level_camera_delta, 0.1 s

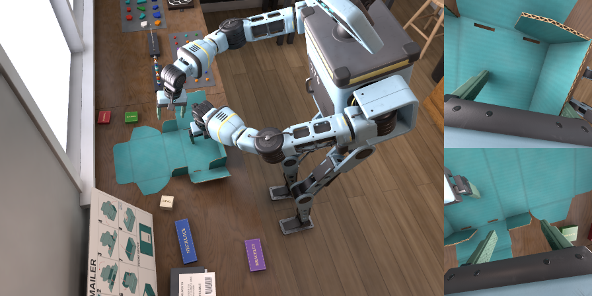R -179 1145 946, -13 99 -7, -96 -15 -24, 84. L -32 1232 899, 4 99 17, 96 -8 26, 108. Base. Camera 1252, 2 82 57, 100 -3 0

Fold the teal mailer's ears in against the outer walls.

R492537500499500503500 L499516498501501495497 B500500500
